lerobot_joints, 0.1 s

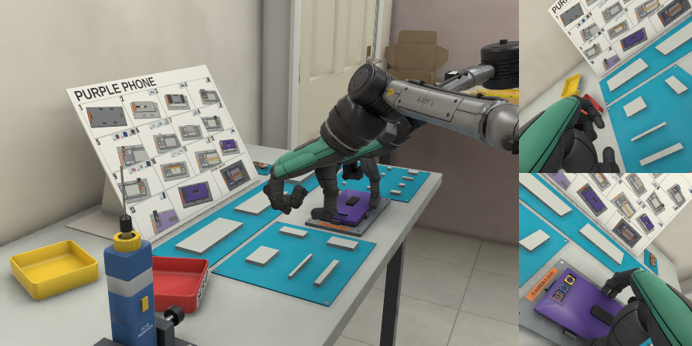R joints 92 27 -97 101 45 -75 82, 537 -15 884, 1 -3 -100, 100 0 1, 68, tips 15 4 124, 24 88 125, 6 87 125, -10 41 65, -22 39 59. L joints 98 78 -92 119 61 -65 53, 507 301 960, 0 0 -100, -100 -9 0, 17, tips 17 -24 107, 17 -69 108, 7 -43 74, -10 -41 66, -21 -39 60. Torso joints 242. Base. Camera 216 945 1263, 46 -83 -31, -87 -49 1
{"right_j1.pos": 91.9, "right_j2.pos": 27.2, "right_j3.pos": -97.3, "right_j4.pos": 101.3, "right_j5.pos": 45.3, "right_j6.pos": -75.5, "right_j7.pos": 82.4, "right_grip.pos": 71, "right_thumb_x.pos": 15.1, "right_thumb_y.pos": 4.4, "right_thumb_z.pos": 124.4, "right_index_x.pos": 23.5, "right_index_y.pos": 87.7, "right_index_z.pos": 125.2, "right_middle_x.pos": 6.2, "right_middle_y.pos": 87.3, "right_middle_z.pos": 125.3, "right_ring_x.pos": -10.2, "right_ring_y.pos": 40.8, "right_ring_z.pos": 64.6, "right_little_x.pos": -21.7, "right_little_y.pos": 39.1, "right_little_z.pos": 59.0, "left_j1.pos": 97.9, "left_j2.pos": 78.0, "left_j3.pos": -91.5, "left_j4.pos": 119.3, "left_j5.pos": 60.8, "left_j6.pos": -64.7, "left_j7.pos": 53.2, "left_grip.pos": 18, "left_thumb_x.pos": 16.7, "left_thumb_y.pos": -24.2, "left_thumb_z.pos": 106.6, "left_index_x.pos": 17.3, "left_index_y.pos": -69.2, "left_index_z.pos": 107.8, "left_middle_x.pos": 6.6, "left_middle_y.pos": -43.2, "left_middle_z.pos": 74.3, "left_ring_x.pos": -10.0, "left_ring_y.pos": -40.6, "left_ring_z.pos": 65.8, "left_little_x.pos": -21.3, "left_little_y.pos": -39.2, "left_little_z.pos": 59.6, "t1.pos": 242.2, "forward.pos": 0.0, "left.pos": 0.0, "turn_left.pos": 0.0}

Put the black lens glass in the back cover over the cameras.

{"right_j1.pos": 92.8, "right_j2.pos": 27.3, "right_j3.pos": -97.4, "right_j4.pos": 101.6, "right_j5.pos": 46.2, "right_j6.pos": -75.7, "right_j7.pos": 82.3, "right_grip.pos": 70, "right_thumb_x.pos": 15.1, "right_thumb_y.pos": 6.3, "right_thumb_z.pos": 124.4, "right_index_x.pos": 23.5, "right_index_y.pos": 87.2, "right_index_z.pos": 125.2, "right_middle_x.pos": 6.2, "right_middle_y.pos": 88.1, "right_middle_z.pos": 125.2, "right_ring_x.pos": -10.2, "right_ring_y.pos": 40.8, "right_ring_z.pos": 66.2, "right_little_x.pos": -20.7, "right_little_y.pos": 39.2, "right_little_z.pos": 59.8, "left_j1.pos": 97.8, "left_j2.pos": 78.0, "left_j3.pos": -91.5, "left_j4.pos": 119.3, "left_j5.pos": 60.8, "left_j6.pos": -64.7, "left_j7.pos": 53.3, "left_grip.pos": 18, "left_thumb_x.pos": 16.6, "left_thumb_y.pos": -24.0, "left_thumb_z.pos": 106.6, "left_index_x.pos": 17.3, "left_index_y.pos": -69.3, "left_index_z.pos": 107.8, "left_middle_x.pos": 6.6, "left_middle_y.pos": -43.1, "left_middle_z.pos": 74.3, "left_ring_x.pos": -10.2, "left_ring_y.pos": -40.7, "left_ring_z.pos": 65.0, "left_little_x.pos": -20.6, "left_little_y.pos": -39.2, "left_little_z.pos": 59.1, "t1.pos": 242.3, "forward.pos": 0.0, "left.pos": 0.0, "turn_left.pos": 0.0}
